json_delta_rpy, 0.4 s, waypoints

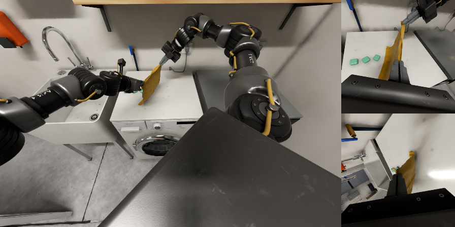R 628 -540 206, 56 36 -75, -64 -39 -66, 2. L 566 -324 203, 26 -80 -54, -95 -31 0, 2. Camera 102 -55 586, 42 -45 -79, -73 -68 0

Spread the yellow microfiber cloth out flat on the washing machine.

{"right": {"position": {"x": -51.1, "y": -17.9, "z": -41.4}, "rotation": {"roll": 1.4, "pitch": 2.3, "yaw": 1.9}, "grip": 0.00}, "left": {"position": {"x": -51.3, "y": -17.1, "z": -41.5}, "rotation": {"roll": -0.6, "pitch": 0.0, "yaw": 0.0}, "grip": 0.00}}
